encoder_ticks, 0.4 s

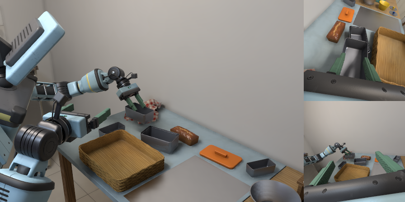R joints 49 61 27 134 -68 59 -7, 395 -262 426, 56 83 -7, 83 -56 6, 110. L joints 77 47 -29 85 -91 72 -37, 638 298 150, 44 -63 -65, -82 -57 0, 48. Torso joints 387. Base. Camera 400 -1064 809, 20 89 -41, 98 -22 0
2611,2738,2356,3575,1272,2715,1966,110,2927,2587,1716,3016,1008,2870,1629,48,387,0,0,2048

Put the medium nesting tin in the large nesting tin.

2611,2738,2357,3576,1272,2715,1966,110,2990,2479,1628,3041,816,2803,1862,53,387,0,0,2048
